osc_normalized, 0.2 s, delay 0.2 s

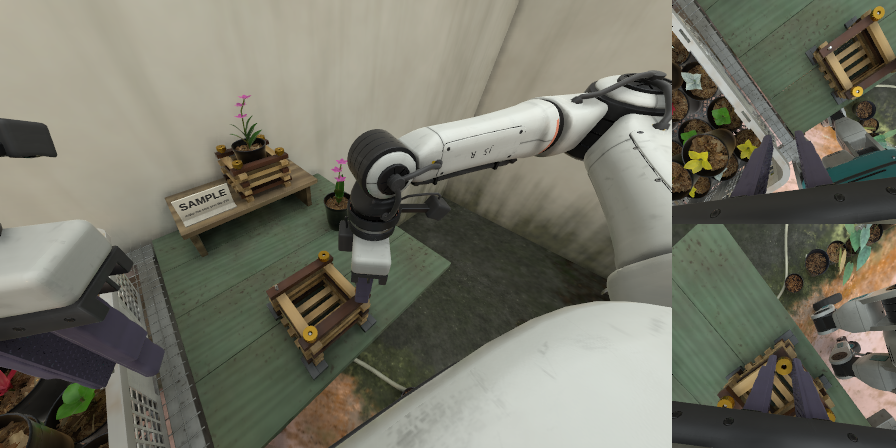R 324 -185 924, 0 0 -100, -84 54 0, 23. L 300 119 1049, 0 0 -100, -24 -97 0, 35. Base. Camera 144 -38 1304, 65 -33 -68, -45 -89 0

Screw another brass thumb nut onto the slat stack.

[0.000, -0.001, -0.008, 0.000, 0.000, 0.000, 1.00, 0.000, 0.000, 0.000, 0.000, 0.000, 0.000, 0.46, 0.000, 0.000, 0.000]
